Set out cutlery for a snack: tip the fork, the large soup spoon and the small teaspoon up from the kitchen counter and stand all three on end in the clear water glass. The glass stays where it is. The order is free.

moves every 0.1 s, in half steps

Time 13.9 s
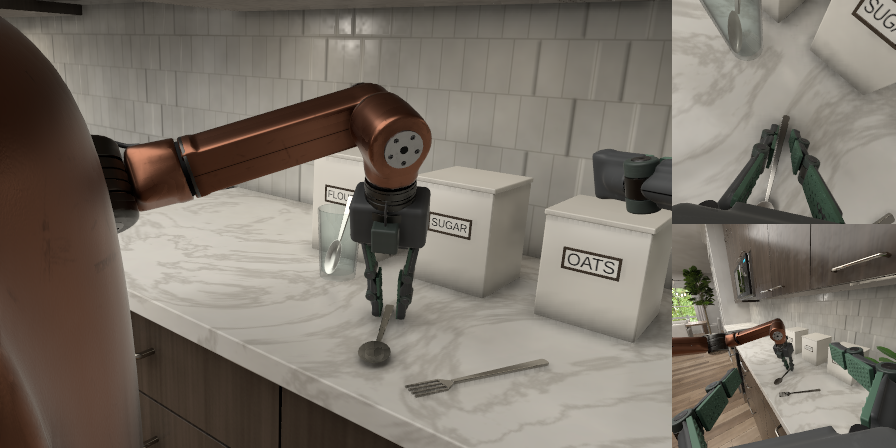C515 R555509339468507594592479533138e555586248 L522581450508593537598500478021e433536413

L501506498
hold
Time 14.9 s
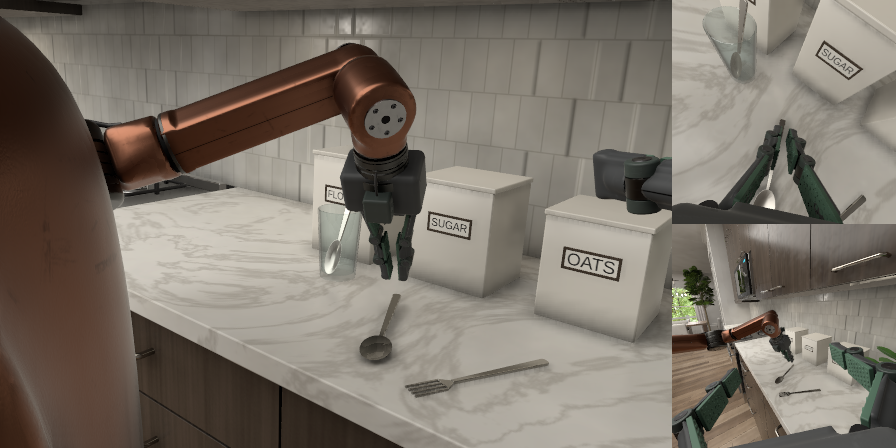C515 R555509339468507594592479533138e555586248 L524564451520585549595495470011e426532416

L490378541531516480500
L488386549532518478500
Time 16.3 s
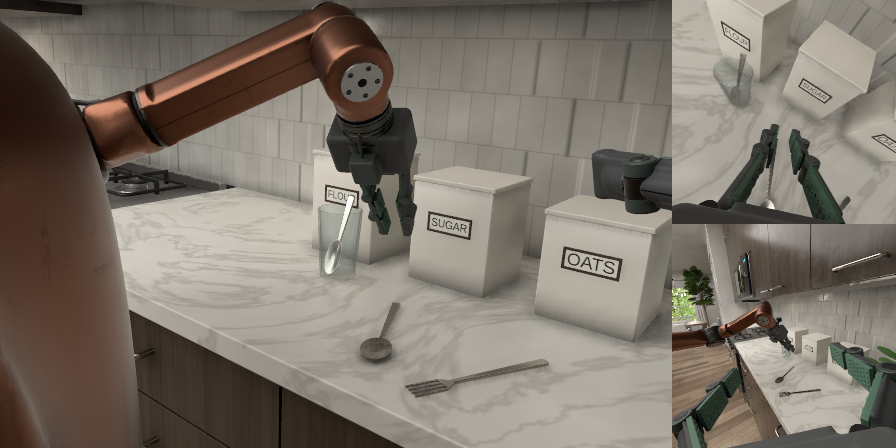C515 R555509339468507594592479533138e555586248 L523555455526580554594493465026e423528418

L505612482471488519500
L501598487472488517500
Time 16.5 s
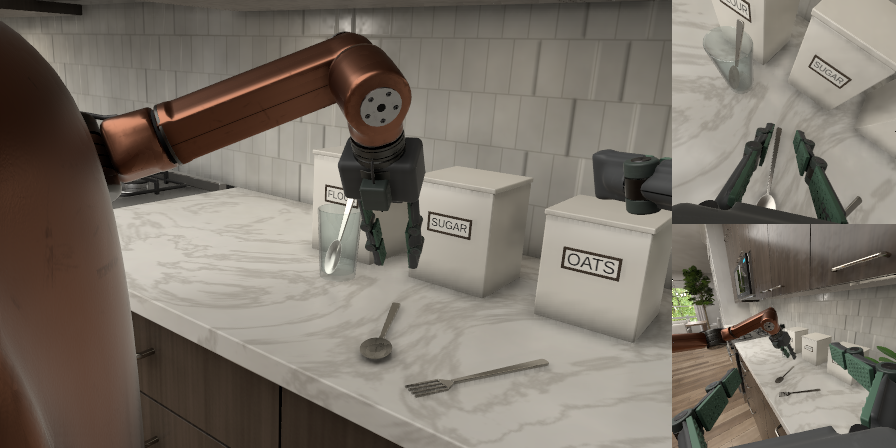C515 R555509339468507594592479533138e555586248 L524566453519586547595496469036e428531416

L498574493477490515500
L500550496483492511500
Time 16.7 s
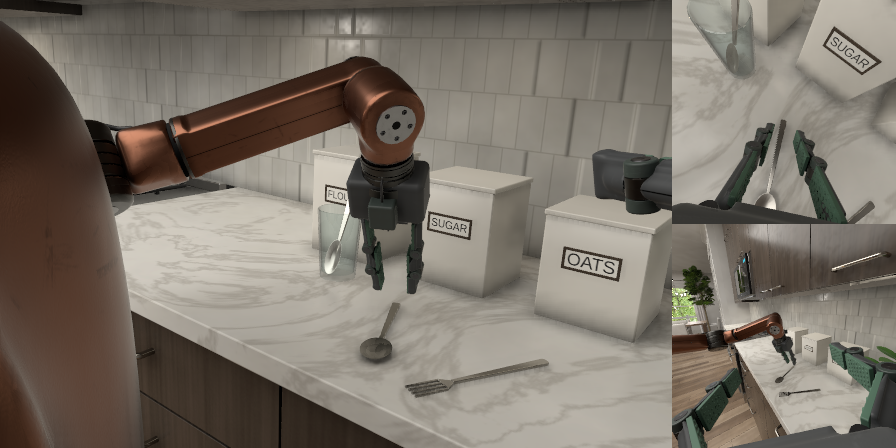C515 R555509340468507594592479533138e555586248 L524572453514590542596498472036e431533414

L499526497491496507500
hold
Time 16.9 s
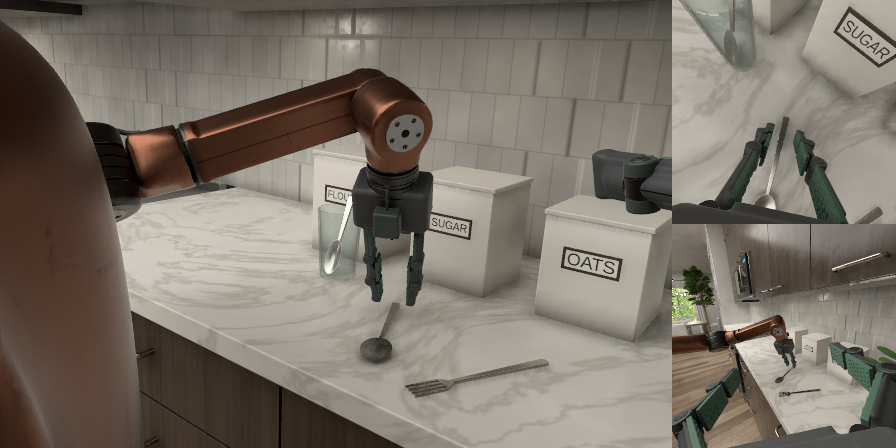C515 R555509339468507594592479533138e555586248 L524577452510592537597500475036e434533413

hold
hold
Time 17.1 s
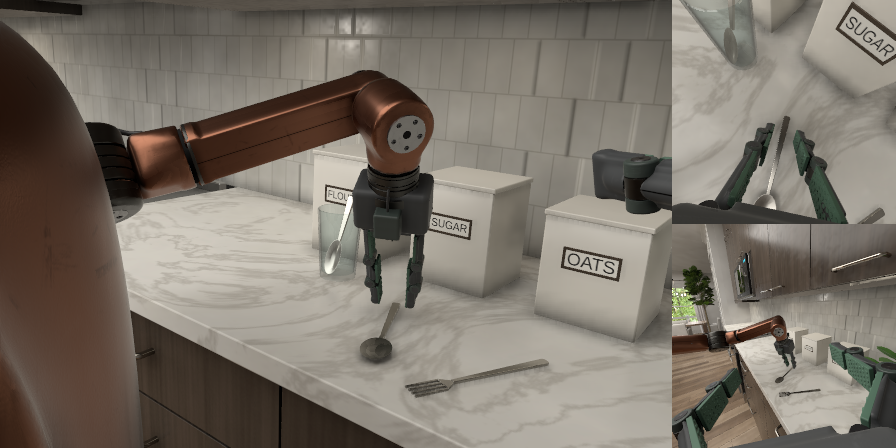C515 R555509339468507594592479533138e555586248 L524577452509593537597500475036e434533413

L500512500500500500486
L502524501
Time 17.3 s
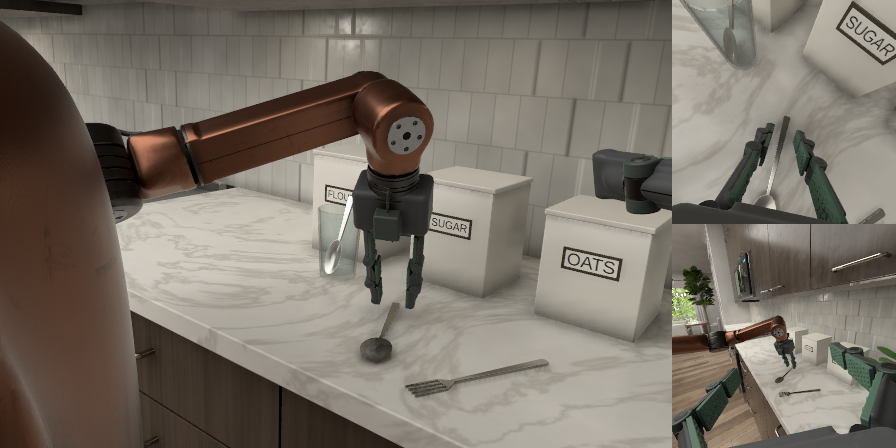C515 R555509339468507594592479533138e555586248 L524578452509593537597500475035e434533413

L502528501
L500520500
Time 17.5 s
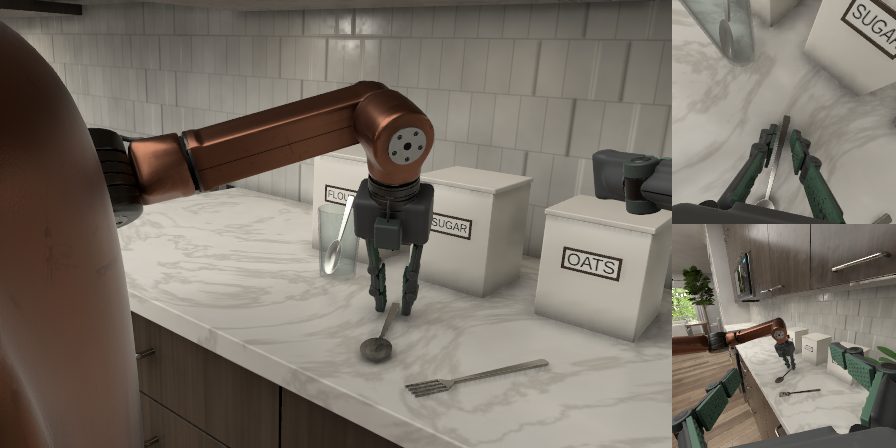C515 R555509340468507594592479533138e555586248 L524581452509593537597500475022e434534413

hold
L498504499501502498478
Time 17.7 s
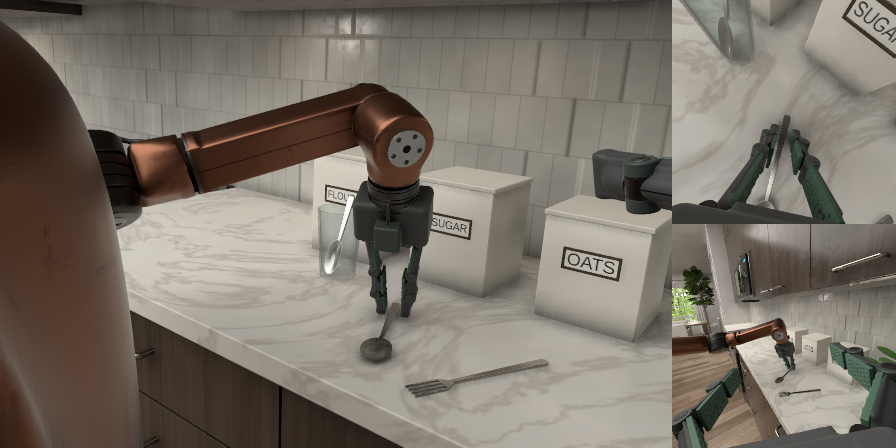C515 R555509339468507594592479533138e555586248 L524581452509593537597500475021e434535413

L498506499
L500506500
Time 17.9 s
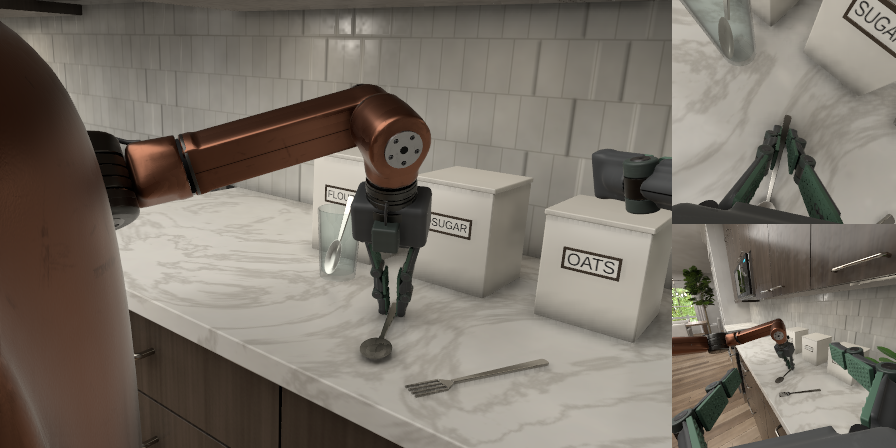C515 R555508339468507594592479533138e555586248 L524581452510592537597500474011e433535413

hold
L503500499
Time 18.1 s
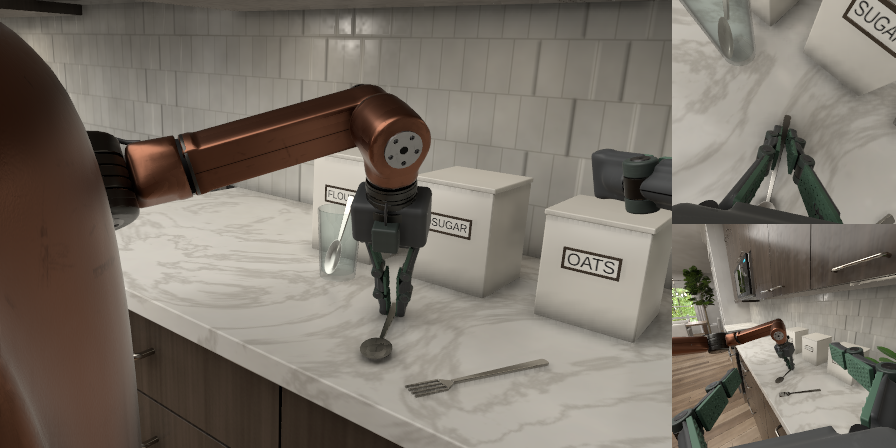C515 R555509339468507594592479533138e555586248 L524581452510592537597500474010e433535413

L503484499503502499500
L503462499508504495500
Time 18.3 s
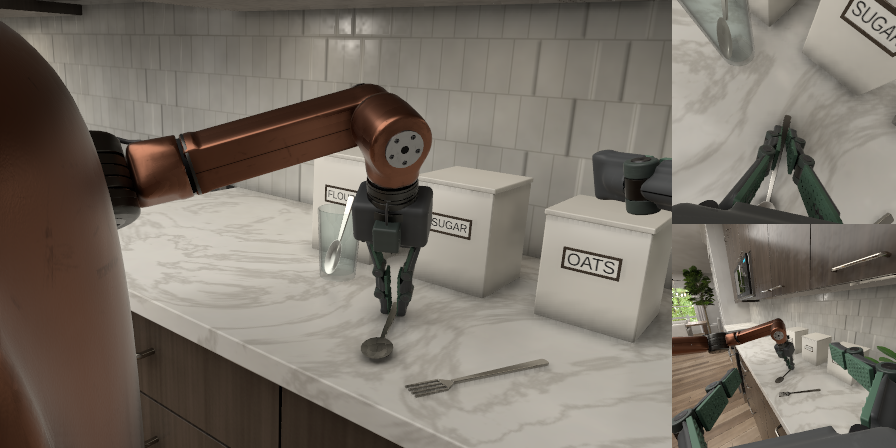C515 R555509340468507594592479533138e555586248 L524580452511592538596500473010e433535413

L504424501518508488500e473488513
L502396505526512482500
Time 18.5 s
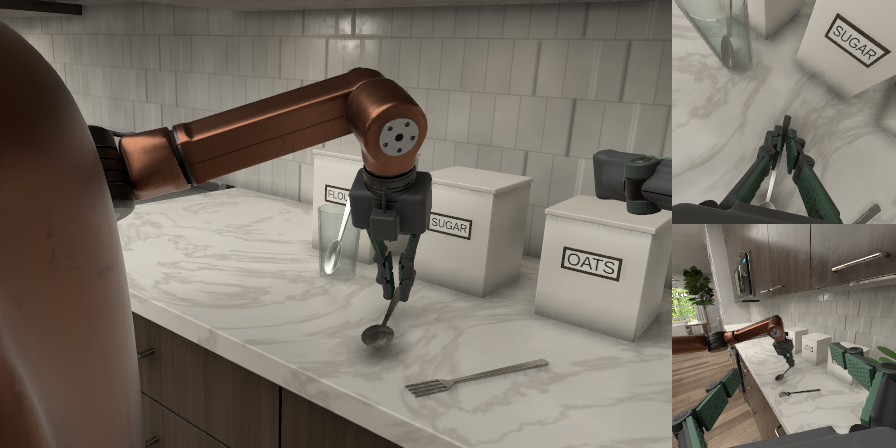C515 R555509339468507594592479533138e555586248 L525573452516589543596497471010e431534414

L499378514529514479500
L494374526532516478500
